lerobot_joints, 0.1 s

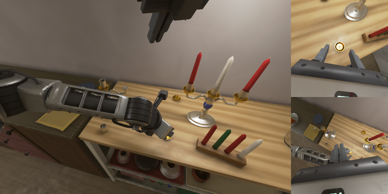R joints 128 34 -85 114 -80 85 64, 398 -51 406, 52 19 -83, 34 -94 0, 5. L joints 83 14 -102 112 -128 59 56, 375 -98 86, 31 -44 -84, -81 -59 1, 64. Torso joints 377. Base. Head -5 43. Camera 123 -7 482, 73 -6 -68, -8 -100 0
{"right_j1.pos": 128.3, "right_j2.pos": 33.5, "right_j3.pos": -84.8, "right_j4.pos": 113.8, "right_j5.pos": -80.0, "right_j6.pos": 84.9, "right_j7.pos": 64.2, "right_grip.pos": 4, "left_j1.pos": 82.9, "left_j2.pos": 14.1, "left_j3.pos": -102.1, "left_j4.pos": 112.4, "left_j5.pos": -128.4, "left_j6.pos": 58.7, "left_j7.pos": 55.8, "left_grip.pos": 58, "t1.pos": 376.6, "forward.pos": 0.0, "left.pos": 0.0, "turn_left.pos": 0.0, "pan.pos": -4.8, "tilt.pos": 42.6}

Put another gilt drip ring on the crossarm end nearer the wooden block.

{"right_j1.pos": 128.4, "right_j2.pos": 33.5, "right_j3.pos": -84.7, "right_j4.pos": 113.6, "right_j5.pos": -79.8, "right_j6.pos": 85.1, "right_j7.pos": 64.1, "right_grip.pos": 7, "left_j1.pos": 82.0, "left_j2.pos": 12.0, "left_j3.pos": -102.5, "left_j4.pos": 110.2, "left_j5.pos": -130.1, "left_j6.pos": 58.1, "left_j7.pos": 56.3, "left_grip.pos": 58, "t1.pos": 374.6, "forward.pos": 0.0, "left.pos": 0.0, "turn_left.pos": 0.0, "pan.pos": -4.7, "tilt.pos": 42.7}
